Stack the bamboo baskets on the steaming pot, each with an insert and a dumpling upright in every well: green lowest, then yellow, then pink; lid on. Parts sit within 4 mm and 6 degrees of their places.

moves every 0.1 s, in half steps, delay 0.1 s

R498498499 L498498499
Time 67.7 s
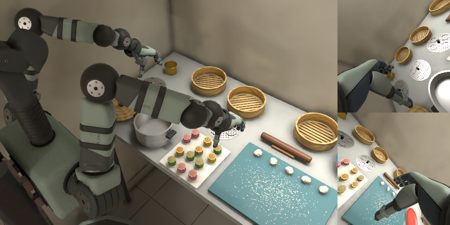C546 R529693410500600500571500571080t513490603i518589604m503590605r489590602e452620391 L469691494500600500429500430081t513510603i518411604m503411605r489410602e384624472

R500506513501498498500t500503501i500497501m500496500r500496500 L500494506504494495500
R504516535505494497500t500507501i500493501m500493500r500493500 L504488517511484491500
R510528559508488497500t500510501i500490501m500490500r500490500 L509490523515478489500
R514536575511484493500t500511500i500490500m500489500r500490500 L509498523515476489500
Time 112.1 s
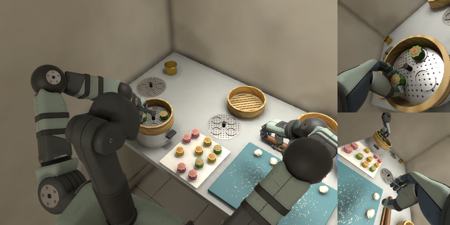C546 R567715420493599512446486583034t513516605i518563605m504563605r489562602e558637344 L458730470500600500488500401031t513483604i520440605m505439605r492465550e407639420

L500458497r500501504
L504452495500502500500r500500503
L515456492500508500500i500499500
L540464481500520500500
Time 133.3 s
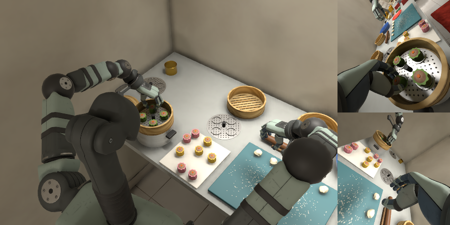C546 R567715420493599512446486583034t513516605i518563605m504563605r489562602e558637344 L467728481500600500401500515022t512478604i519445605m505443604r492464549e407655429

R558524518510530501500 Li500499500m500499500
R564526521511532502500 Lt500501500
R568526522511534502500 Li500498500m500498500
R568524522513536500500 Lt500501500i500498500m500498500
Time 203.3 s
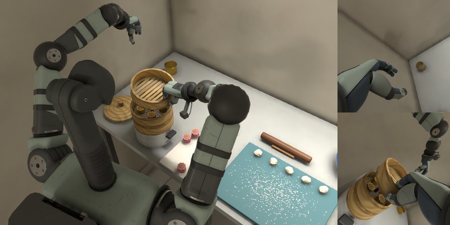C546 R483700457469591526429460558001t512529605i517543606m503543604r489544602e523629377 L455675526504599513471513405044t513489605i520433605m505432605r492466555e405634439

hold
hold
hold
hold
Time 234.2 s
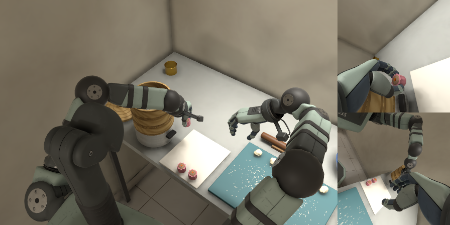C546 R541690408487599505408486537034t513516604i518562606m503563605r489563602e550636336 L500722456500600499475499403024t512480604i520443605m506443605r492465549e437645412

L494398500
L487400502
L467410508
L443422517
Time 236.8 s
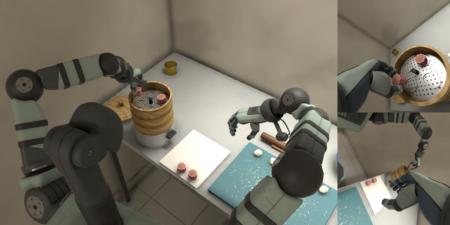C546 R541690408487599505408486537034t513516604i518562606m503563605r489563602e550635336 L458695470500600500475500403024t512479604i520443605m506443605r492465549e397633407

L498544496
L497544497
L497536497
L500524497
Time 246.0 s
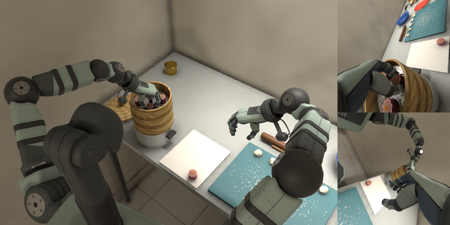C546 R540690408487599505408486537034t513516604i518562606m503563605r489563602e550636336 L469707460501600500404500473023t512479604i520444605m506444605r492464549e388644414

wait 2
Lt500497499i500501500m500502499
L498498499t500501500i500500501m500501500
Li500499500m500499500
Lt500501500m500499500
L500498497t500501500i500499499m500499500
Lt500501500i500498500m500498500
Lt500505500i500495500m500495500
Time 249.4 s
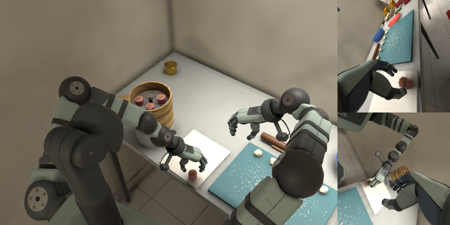C546 R541690408487599505408486537034t513516604i518562606m503563605r489563602e550636336 L504740413499600500400499494044t513489604i520433605m505432605r492466555e422652421

hold
L497498500
hold
L497498500
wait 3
L498516499501500498500t500496500i500503500m500503500
L498532499t500495500i500505500m500505500
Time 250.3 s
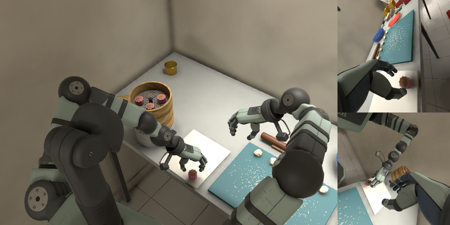C546 R541690408487599505408486537034t513516604i518562606m503563605r489563602e550636336 L504740414499600500400499494044t513489604i520433605m505432605r492466555e421652421

L498536499t500495500m500505500
L498530499t500496500i500504500m500505500
L497518497t500496500i500504500m500505500
Lt500496500i500504500m500505500
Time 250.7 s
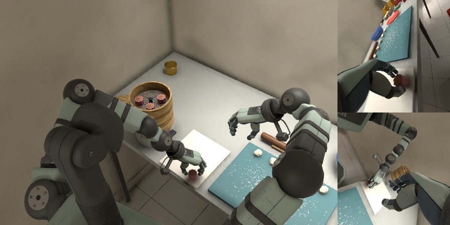C546 R541690408487599505408486537034t513516604i518562606m503563605r489563602e550636336 L504747414500600500400500494034t513484604i520438605m505438605r492466555e424656423

L498500499t500496500i500504500m500505500
Lt500501500i500504500m500505500
Lt500498499i499500500m500501499
Lt500493499i499501500m500502499r500500499
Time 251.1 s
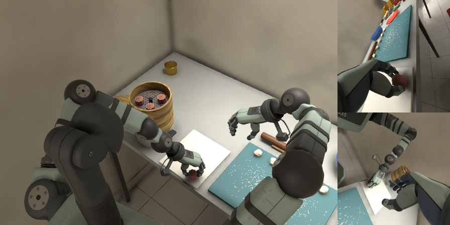C546 R541690408487599505408486537034t513516604i518562606m503563605r489563602e550636336 L504748414500600500400500494028t513483605i520442605m505443606r492466555e424657423

Lm500500499r500500497
Lt500493499i500502500m500502500
Li500503499m500503499
L498496499i500504499m500504499r500500498
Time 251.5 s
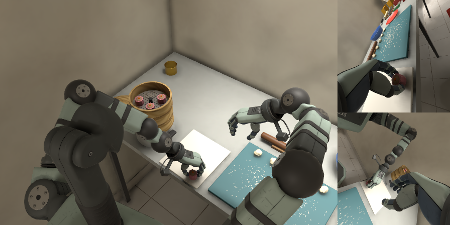C546 R541690408487599505408486537034t513516604i518562606m503563605r489563602e550636336 L504748414500600500400500494026t513480604i520441605m505442605r492466552e424657423

L498478499t500494499m500504499r500500498
L498456499
L496434505
L490420512r500499499
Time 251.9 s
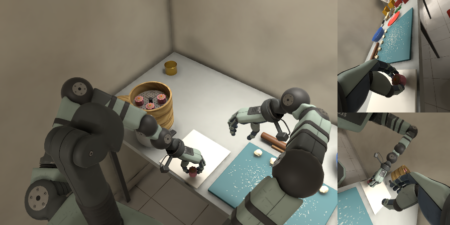C546 R541690408487599505408486537034t513516604i518562606m503563605r489563602e550636336 L504742414500600500400500494024t513479604i520442605m505443605r492466550e422654422

L484410525
L479406537
L474410546e448474487
L470416551
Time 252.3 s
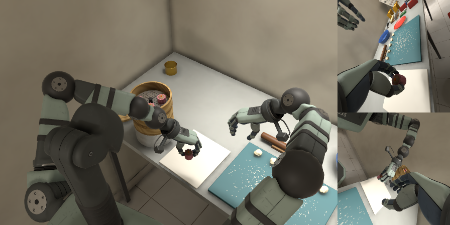C546 R541690408487599505408486537034t513516604i518562606m503563605r489563602e550636336 L500722420500600500400500494024t513479604i520442605m505443605r492465550e414644417

L468420559
L465422562500498500500
L462428565
L461434570
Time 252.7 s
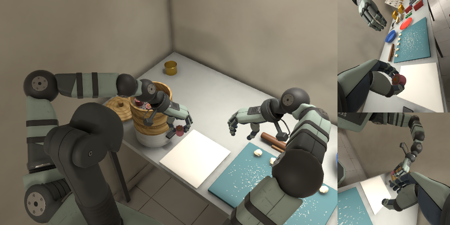C546 R541690408487599505408486537034t513516604i518562606m503563605r489563602e550636336 L493705433500600500400500493023t513479604i520443605m505443605r492465550e404640414

L460440571
L459444575
L456452579
L454462582
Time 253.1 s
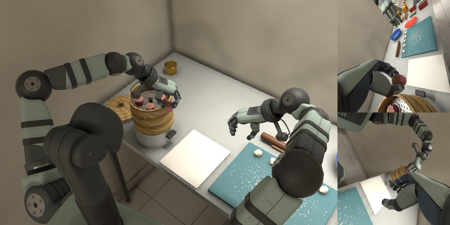C546 R541690408487599505408486537034t513516604i518562606m503563605r489563602e550636336 L485693450500600500400500493023t513479604i520443605m505443605r492465550e400638412

L451474585
L451488587
L453508586
L455524580
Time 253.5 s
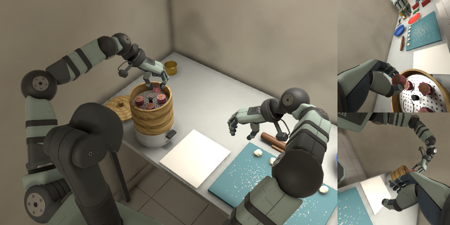C546 R541690408487599505408486537034t513516604i518562606m503563605r489563602e550636336 L474688469500600500400500493023t513479604i520443605m505444605r492465550e402639414

L466532561
L476530540
L487518518
L495504503
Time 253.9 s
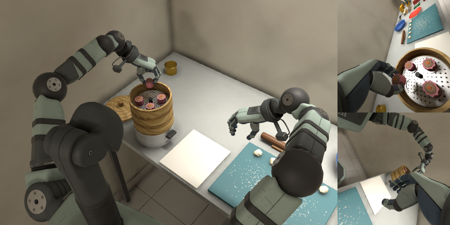C546 R540690408487599505408486537034t513516604i518562606m503563605r489563602e550636336 L468695481500600500400500493023t513479604i520443605m505444605r492465550e406645419

hold
hold
hold
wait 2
L500498494
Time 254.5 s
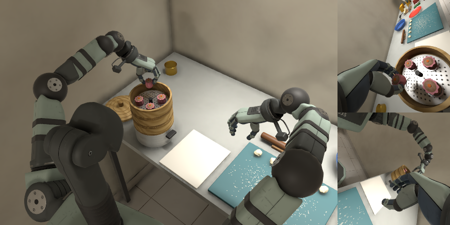C546 R540690408487599505408486537034t513516604i518562606m503563605r489563602e550636336 L467695481500600500400500493023t513479604i520443605m505444605r492465550e406646419

L501498493
hold
hold
hold
L498518499
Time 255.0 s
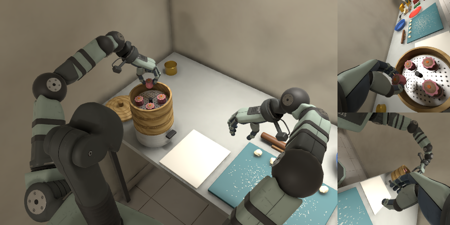C546 R540690408487599505408486537034t513516604i518562606m503563605r489563602e550636336 L468695481500600500400500493023t513479604i520443605m505444605r492465550e406646419

L497536497
L497544497
L497540497
L497534497
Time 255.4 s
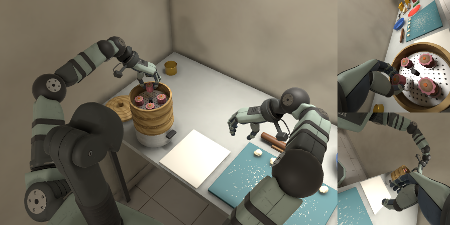C546 R540690408487599505408486537034t513516604i518562606m503563605r489563602e550636336 L468701481500600500400500493023t513479604i520443605m505444605r492465550e405648420

L500524497
L500512497
hold
hold
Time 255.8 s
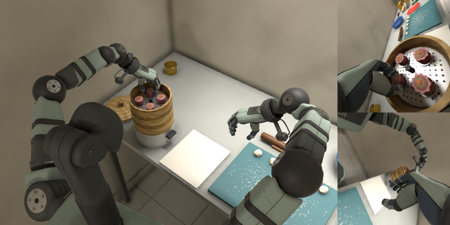C546 R540690408487599505408486537034t513516604i518562606m503563605r489563602e550636336 L467707481500600500400500493023t513479604i520443605m505444605r492465550e404650421

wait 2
Lt500497500i500501500m500502500
L500498497t500501500i500500501m500501500
Li500499500m500499500
Lt500501500
Lt500501500i500498500m500498500
Lt500501500i500498500m500498500
Lt500505500i500495500m500495500
L498494499t500508500i500492500m500491500r500501503
L498480499r500501504
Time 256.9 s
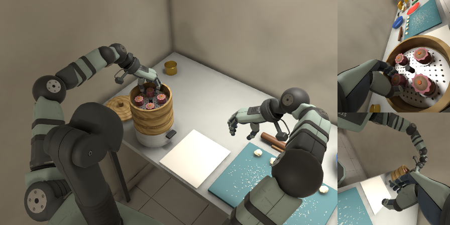C546 R540690408487599505408486537034t513516604i518562606m503563605r489563602e550636336 L467707481500600500400500493032t513483604i520438605m505439605r492465550e404650421

L500462497r500501504
L497452497500498500500r500500503
L490450502500494500500
L470460516500486500500
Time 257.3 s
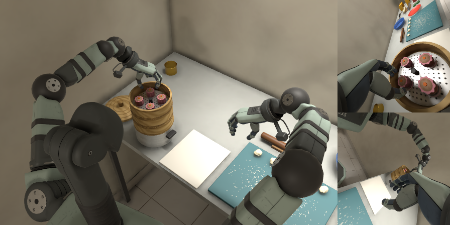C546 R541690408487599505408486537034t513516604i518562606m503563605r489563602e550635336 L467699481500600500400500492043t512489604i520433605m505433605r492466554e405647420

L447472534500480500500
L428492547500474500500r500500501
L420510550500470500500
L420528550500468500500
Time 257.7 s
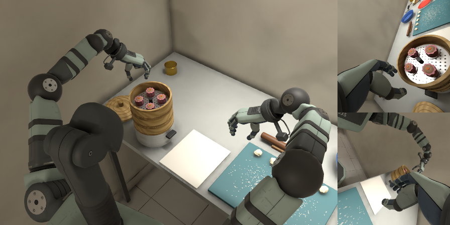C546 R541690408487599505408486537034t513516604i518562606m503563605r489563602e550636336 L455695489500600500403500476044t512489604i520433605m505433605r492466555e402646419

L426542547500468500500
L435556542500468500500
L443568536502468501500e477544517
L451578529502468501500e476546516
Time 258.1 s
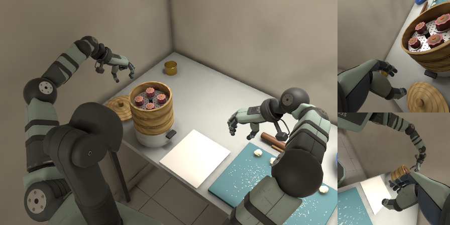C546 R540690408487599505408486537034t513516604i518562606m503563605r489563602e550636336 L440705500500600500412500453044t512489604i520433605m505433605r492466556e397652421

L459586523500470500500
L470590516500470500500
L477588512500470500500
L486572507503476500500
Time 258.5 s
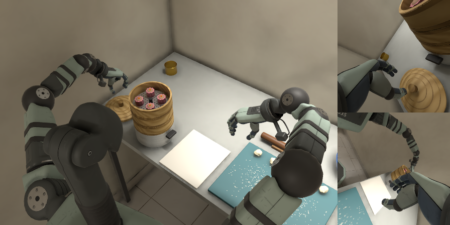C546 R540690408487599505408486537034t513516604i518562606m503563605r489563602e550636336 L432725505500600499425500434044t512489604i520433605m505433605r492466556e391661424

L493552502502482501500
L497526497500490500500
L500506497
L500498497
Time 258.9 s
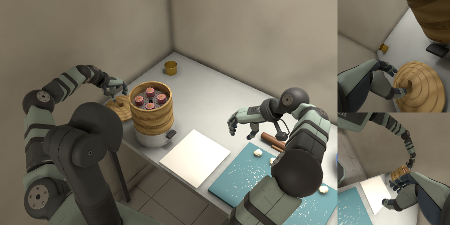C546 R540690408487599505408486537034t513516604i518562606m503563605r489563602e550636336 L430734506500600500433500426044t512489604i520433605m505433605r492466556e389666425

hold
hold
L500514497502500501500t500498500i500502500m500502500
L501532496t500495500i500505500m500505500
L501538496t500495500
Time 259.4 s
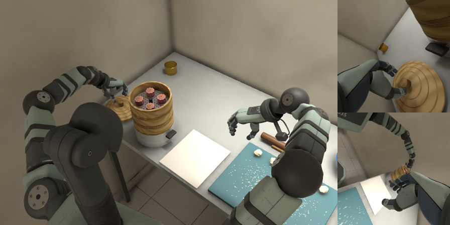C546 R540690408487599505408486537034t513516604i518562606m503563605r489563602e550636336 L430737506500600500433500426042t513488604i520434605m505433605r492466556e389667425

L501532498t500495500i500505500m500505500
L498518499t500496500i500505500m500505500
L500506497t500496500i500505500m500505500
Lt500496500i500505500m500505500
